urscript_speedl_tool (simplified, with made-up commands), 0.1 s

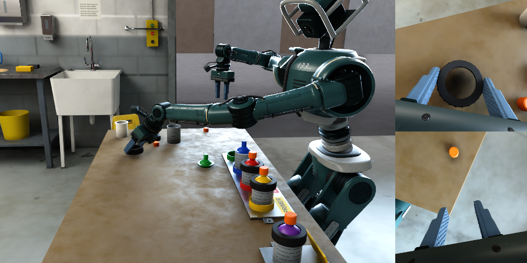R 116 335 1674, -2 100 -2, -66 1 75, 41. L -236 458 1299, -57 75 34, 51 -1 86, 68. Base. Camera 490, 0 29 96, 100 -1 0

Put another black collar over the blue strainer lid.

right: speedl(in_tool([0.113, -0.131, 0.048, 0.02, 0.40, -0.42]), a=5)
right: rq_move(67)
left: speedl(in_tool([-0.024, 0.028, -0.171, -0.25, 0.03, 0.33]), a=5)
left: rq_move(119)
set_base([0.000, 0.000, 0.00])
